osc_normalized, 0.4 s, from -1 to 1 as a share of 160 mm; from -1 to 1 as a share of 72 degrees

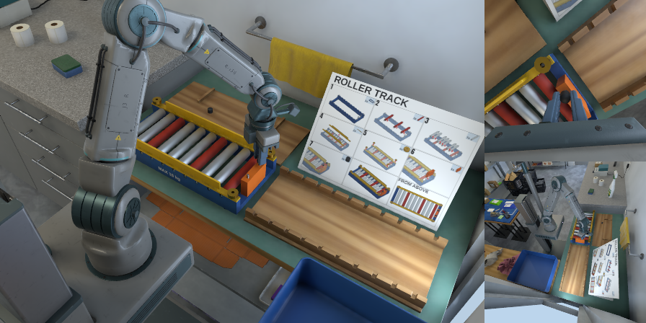R 474 -123 109, 0 0 -100, -51 -86 0, 17. Base. Camera -247 -539 912, 59 39 -70, 56 -83 1

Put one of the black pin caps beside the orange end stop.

[0.000, 0.000, -0.056, 0.000, 0.000, 0.000, 0.99, 0.000, 0.000, 0.000]
